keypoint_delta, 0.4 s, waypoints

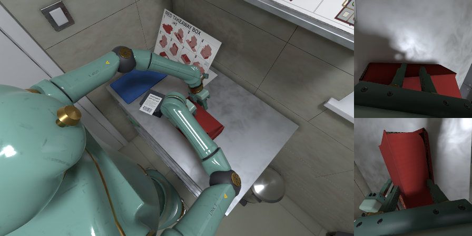R 25 666 336, 26 94 23, -70 35 -62, 65. L 107 751 455, 31 92 -22, 59 -37 -72, 32. Base. Camera 1670, -4 89 46, 100 4 0

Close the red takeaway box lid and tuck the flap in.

R514527512495503496501498501 L500500500499501499499501499 B500500500
